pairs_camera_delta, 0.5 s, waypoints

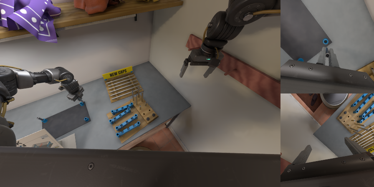R 265 -93 471, 0 57 82, -100 -2 1, 110. L -498 44 784, -25 48 84, 32 -78 54, 11. Base. Head 1 54. Camera 774, 0 -57 -82

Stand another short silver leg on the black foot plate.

R: position x=+0 y=+0 z=+0 | L: position x=-26 y=+11 z=+19 grip=-11
